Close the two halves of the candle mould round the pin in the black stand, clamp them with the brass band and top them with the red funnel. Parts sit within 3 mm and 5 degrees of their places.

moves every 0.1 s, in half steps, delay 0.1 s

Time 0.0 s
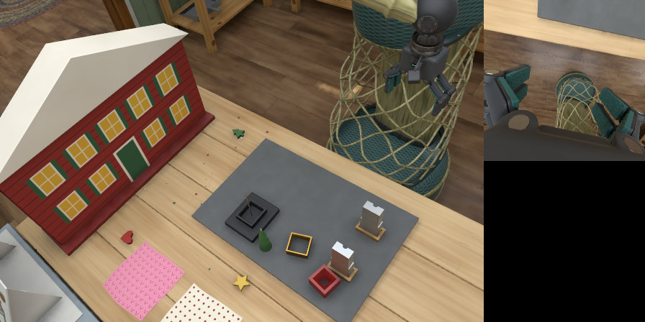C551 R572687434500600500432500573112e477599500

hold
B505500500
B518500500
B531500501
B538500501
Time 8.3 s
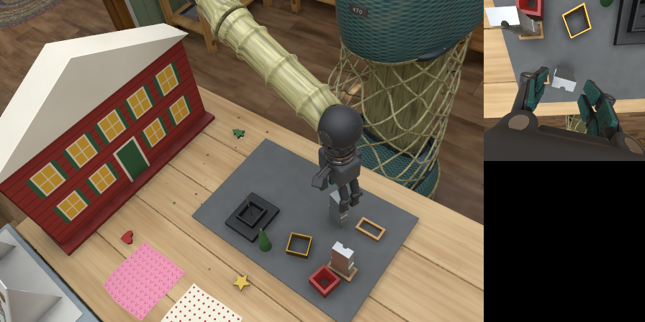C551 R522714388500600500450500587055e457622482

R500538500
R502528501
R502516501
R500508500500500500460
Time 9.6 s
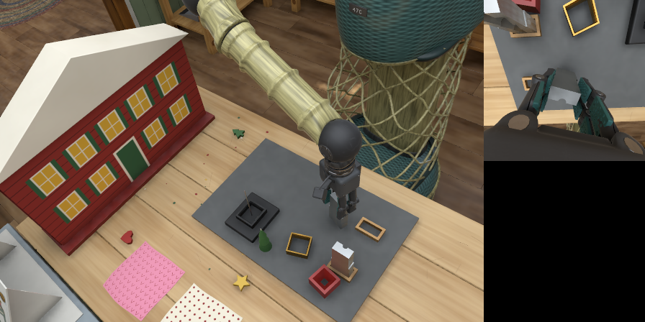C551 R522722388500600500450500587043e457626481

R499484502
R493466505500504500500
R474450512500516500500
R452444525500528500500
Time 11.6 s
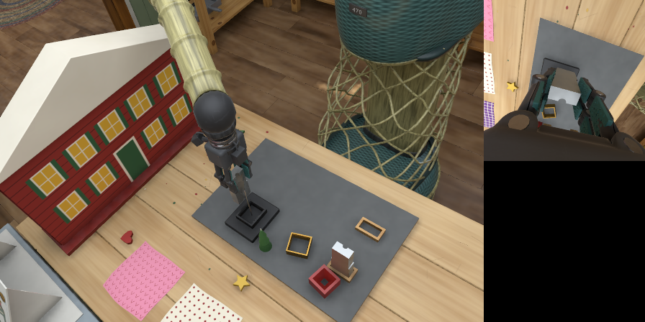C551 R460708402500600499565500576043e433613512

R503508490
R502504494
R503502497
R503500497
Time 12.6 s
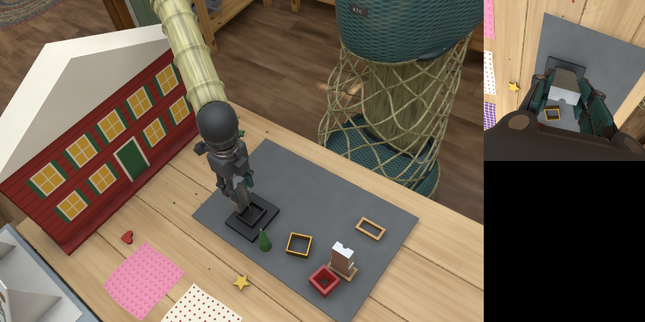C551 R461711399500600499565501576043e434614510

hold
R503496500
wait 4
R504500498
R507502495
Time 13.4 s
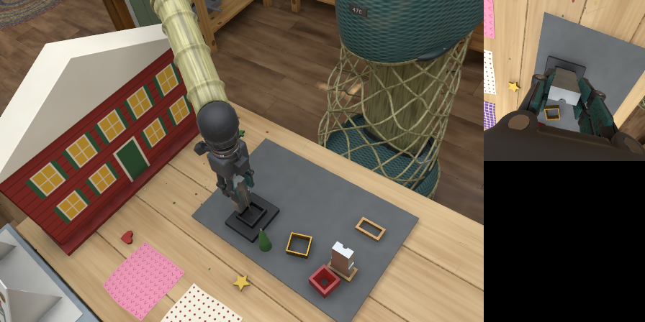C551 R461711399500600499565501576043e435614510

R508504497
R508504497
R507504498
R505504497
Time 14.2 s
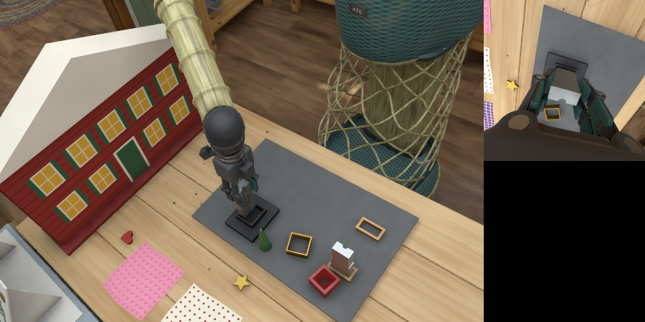C551 R464713397499600499565501576043e436616508

R502510501
R502510501
R502508501
R502508501
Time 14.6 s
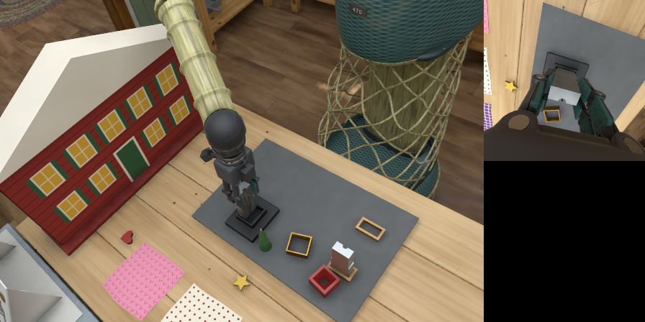C551 R464716397499600499565501576043e436617507

R502508501
R503508500
R503508500
hold
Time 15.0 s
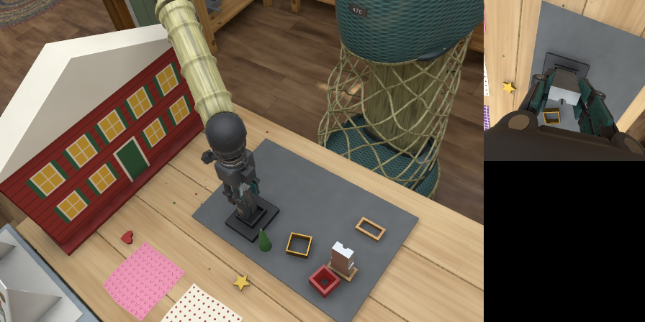C551 R464718397499600499565501576043e436618507

R502500501498500499500
hold
hold
hold
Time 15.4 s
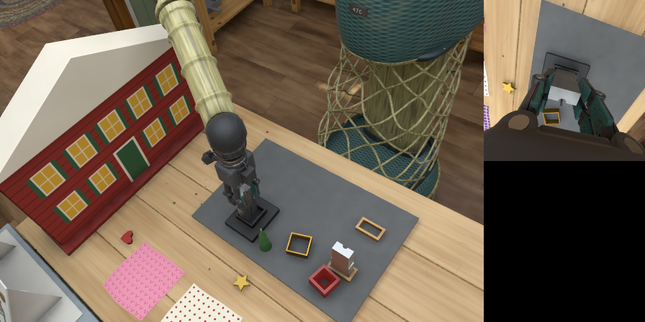C551 R464718397499600498565502576043e435618507

R500498500500500500500
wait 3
R500500500500500500525
hold
hold
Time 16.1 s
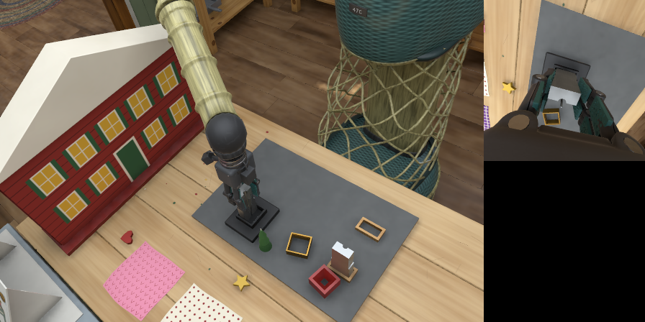C551 R464718397499600498565502576051e435618507

hold
R508498494500502500500
R527494478500508500500
R545490462500520500500
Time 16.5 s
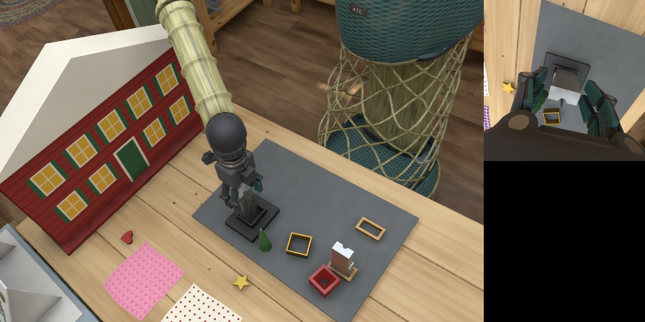C551 R465718396499600498566502575068e437618505

R558484450500540500500
R562480445500554500500
R565480445501560498500
R562482445500564500500
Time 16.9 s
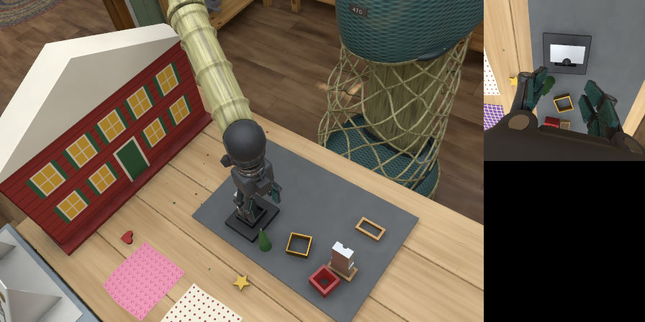C551 R478714385499600499587501550068e448616493

R562482445500564500500
R562482445500562500500
R561482447498562499500
R562482445498562499500
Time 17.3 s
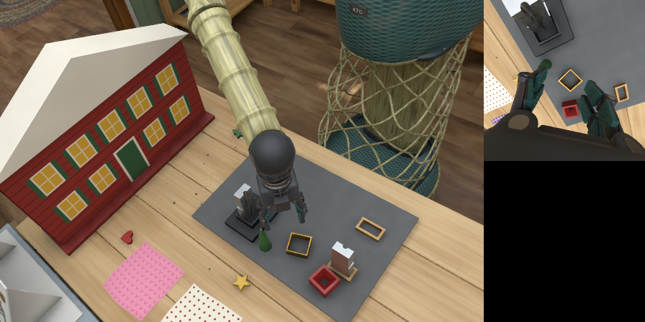C551 R491711373499600500600501503068e461614481

R562480445500564500500
R564482447500562500500
R565482445500560500500
R561486447500554500500e576502457
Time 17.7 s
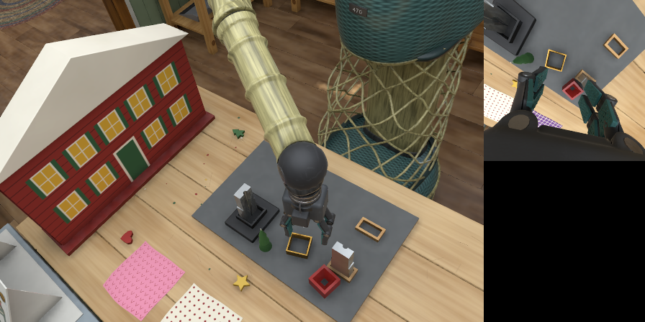C551 R505706361500600500590500456068e477614470

R554494452500536500500
R542502463498518499500
R524510478497506500500
R509512492
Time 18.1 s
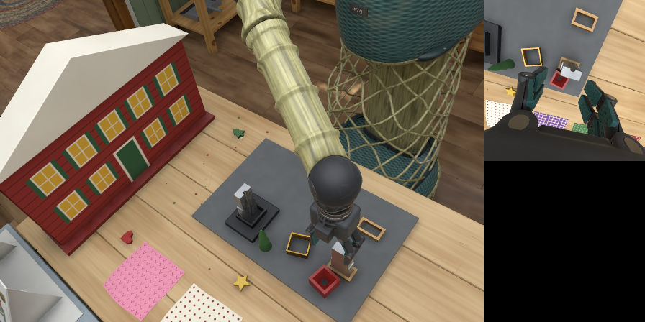C551 R516706351500600501577500436068e489617464

R503510500
R500506500500500500500
R500504500
R500502500
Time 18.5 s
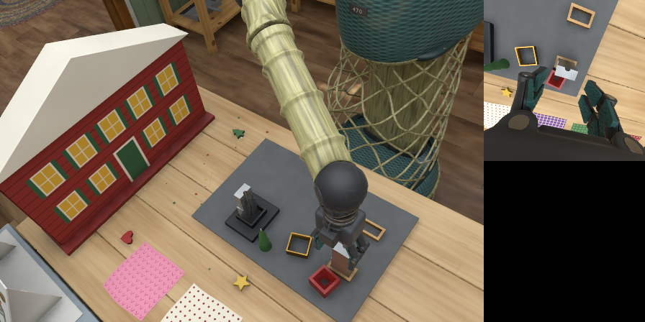C551 R517708351500600500577500436068e489618463

hold
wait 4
R499500502
hold
hold
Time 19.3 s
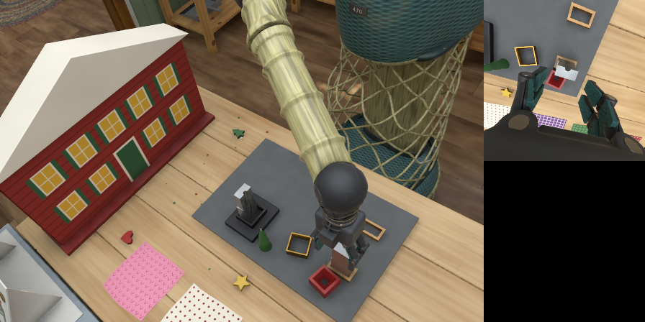C551 R516708351500600500577500436068e489618464

hold
R499516502500500500487
R499532502
R499544502500502500500
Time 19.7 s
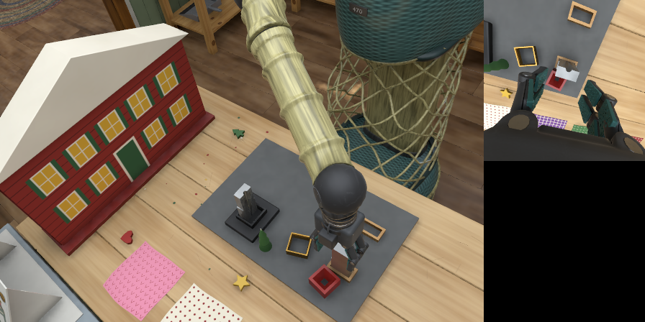C551 R516712351500600500577500436055e489620463

R499548502
R502542501
R502534501
R500522500
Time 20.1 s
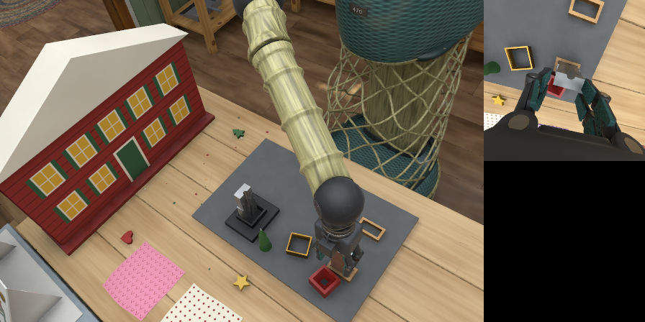C551 R516721352500600500576500435055e488625462

R500510500500500500460
R500504500500500500460
R502502501500500500460
R500502500500500500460
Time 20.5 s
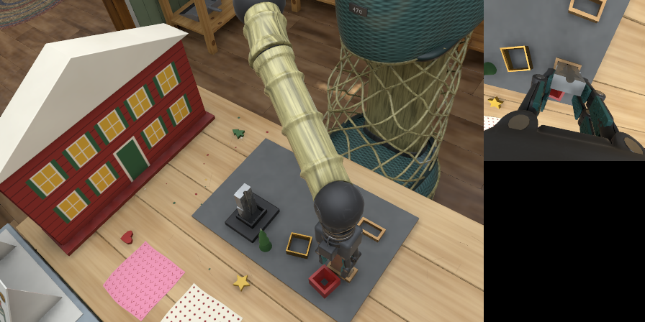C551 R516722351500600500576500435043e489626462

R500502500500500500490
R500502500500500500490
R500502500500500500490
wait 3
R500482503498496499500
R495464509498490499500
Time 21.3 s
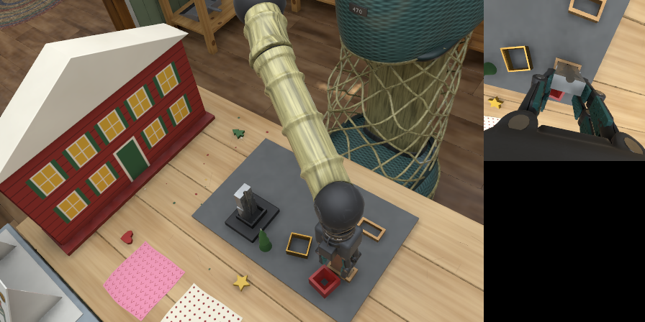C551 R516722351500600501577500436042e488625462

R484452528499476502500
R473454550502460501500
R464464564501448498500e437452546
R459476570501440498500e430460551
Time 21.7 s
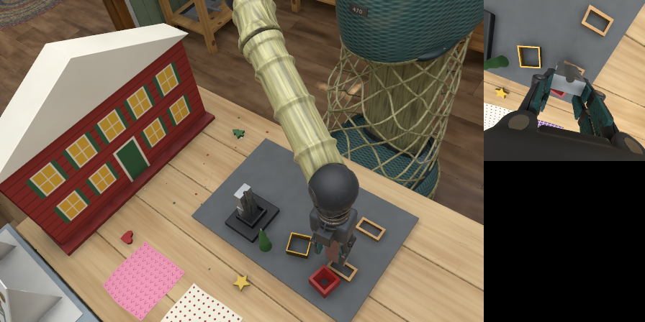C551 R512713359499600499589500455042e478615470

R459482573502438501500
R460484574502438501500
R460486574503438500500
R459486573503438500500
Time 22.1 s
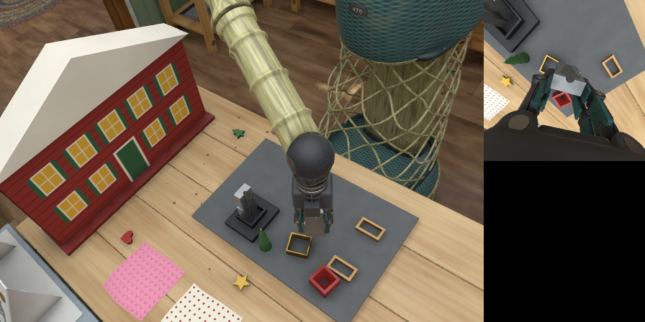C551 R503710375499600499600501500042e462609482

R457486571503440500500
R456486570503440500500
R452490562501442498500
R447494547501446498500
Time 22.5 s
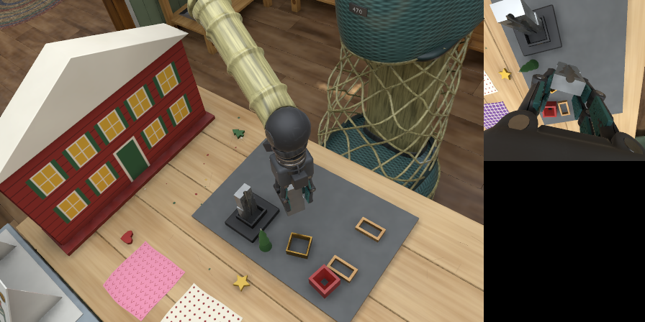C551 R494707390499600499589501545042e448608496

R444502516503450500500
R446508486503458500500
R448512474502470501500
R449514480500482503500
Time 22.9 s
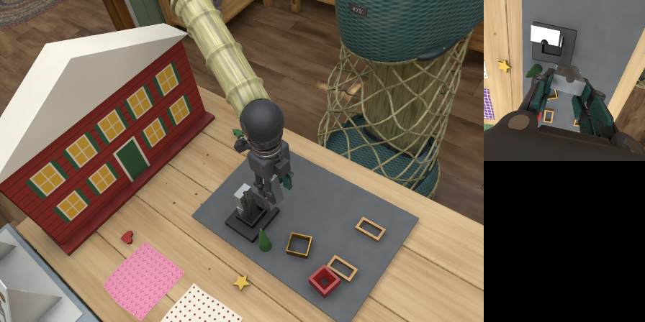C551 R482708392500600500569500573042e443614499

R459510489499492502500
R474506496
R487504500
R493500499
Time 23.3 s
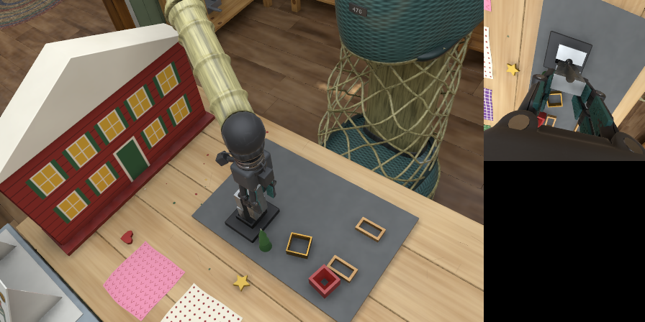C551 R474711390499600500564500577042e441616500

hold
hold
R500498500
hold
hold
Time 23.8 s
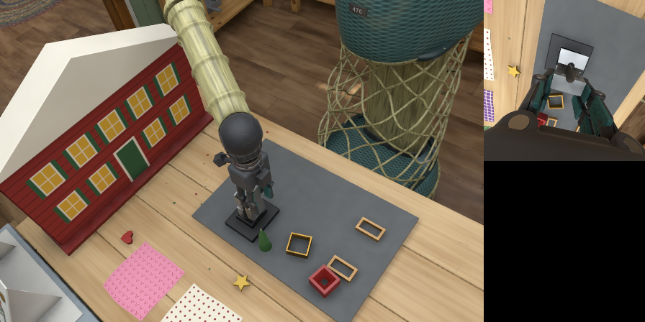C551 R473711390499600500564501577042e441616500

hold
R499500502
R497502503
R496504505
R496504505
R495506503
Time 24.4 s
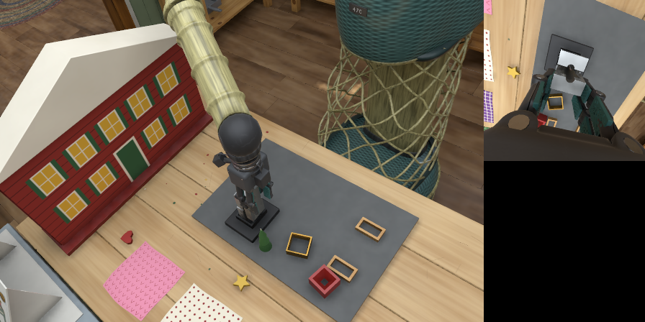C551 R472712390499600500564501577042e441617500

R495506503500500503500
R496506505
R497506503
R499508502
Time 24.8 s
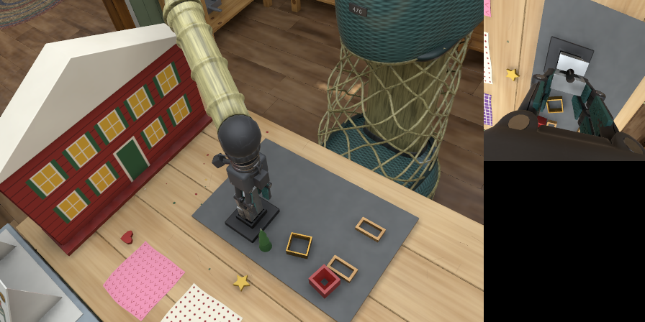C551 R471714391498600500564501577042e440617500

R500508500
R501508498
R502508501
R502508501
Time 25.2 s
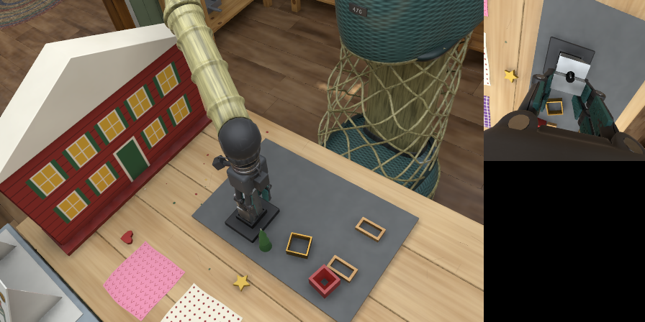C551 R471716391498600500564501577042e440619500

R500506500
R500508500
R503508500
R503506500
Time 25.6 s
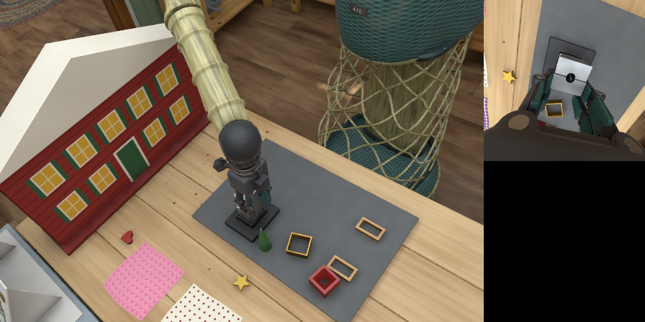C551 R471718391498600500564501577042e440620500

hold
R500502500
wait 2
R500498500
hold
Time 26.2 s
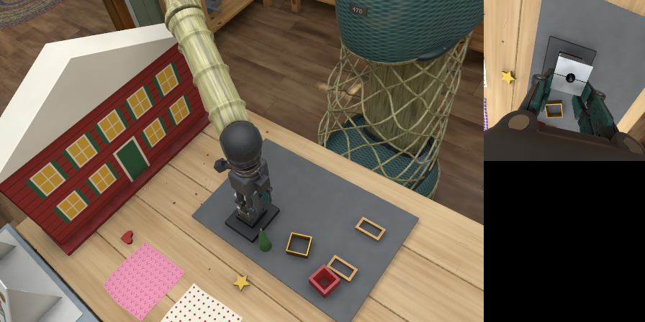C551 R471719391498600500564501577042e440620500

hold
hold
R500500500500500500533
hold
hold
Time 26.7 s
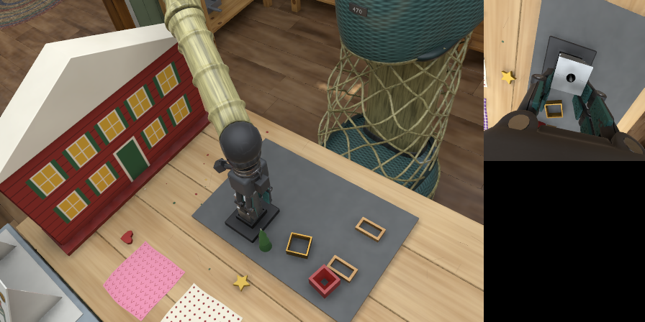C551 R471719391498600500564501577063e440620500

hold
R505496497
R519490487500496500500
R533482473500490500500
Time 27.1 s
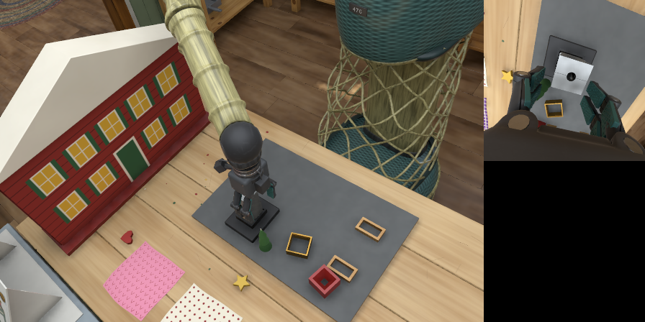C551 R472718390498600500563501577076e441620498

R552476458501482498500
R563480448501476498500
R568502445500474500500
R566528451500474500500
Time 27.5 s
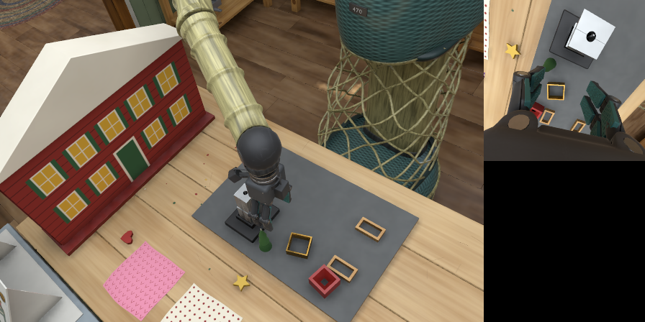C551 R485715379499600501550500587076e450622488

R556552459498474499500
R543562468498478499500
R525560480498484499500
R512550492498490499500
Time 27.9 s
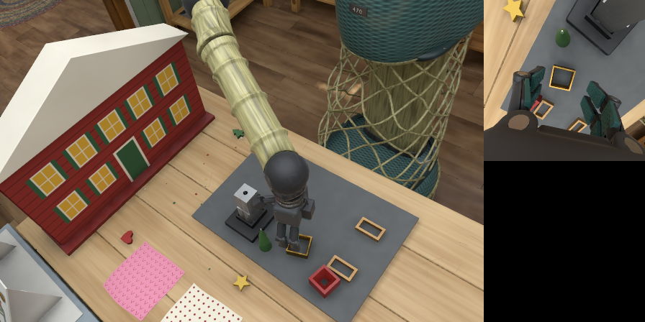C551 R495727372500600501535499594076e457632480

R504534498
R500522500
R500514500
R500508500
